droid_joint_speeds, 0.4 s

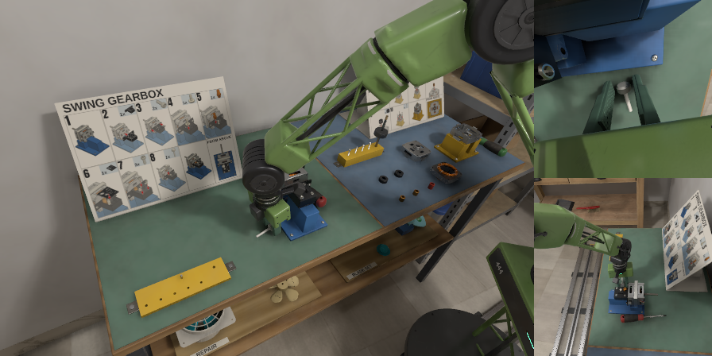R joints -2 41 103 -12 45 -34, 817 -16 4, -15 -15 -98, -71 71 0, 30. Torso joints 562. Base. Camera 794 536 680, 7 -74 -67, -98 -16 8

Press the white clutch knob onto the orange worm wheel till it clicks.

[0.00, 0.00, -0.01, 0.00, 0.00, 0.00, 1.00, 0.000, 0.000, 0.000, 0.000]
